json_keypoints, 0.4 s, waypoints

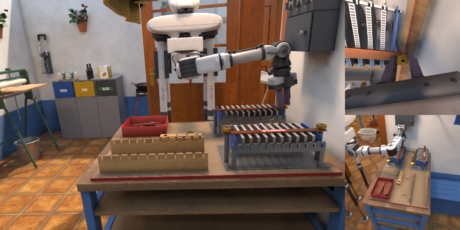R 614 410 137, 2 15 -99, -40 91 13, 26. Base. Camera 1578 -3 391, -96 -6 -29, -5 100 -5
{"arm": {"points": [611.7, 391.7, 255.5, 622.9, 389.2, 133.9, 604.4, 430.7, 140.0]}, "base": [0.0, 0.0, 0.000]}

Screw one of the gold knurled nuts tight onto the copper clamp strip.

{"arm": {"points": [614.1, 389.0, 255.2, 609.2, 400.9, 135.5, 620.4, 417.2, 138.4]}, "base": [0.1, 0.0, 0.000]}
